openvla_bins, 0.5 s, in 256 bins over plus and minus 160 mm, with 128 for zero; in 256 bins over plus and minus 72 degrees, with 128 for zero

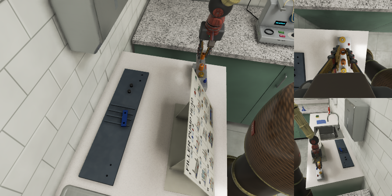R 272 -215 922, 5 40 92, 99 12 -11, 20. Base. Camera 779, -1 -59 -81

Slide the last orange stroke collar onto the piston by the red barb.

128 131 133 128 128 128 30 128 128 128
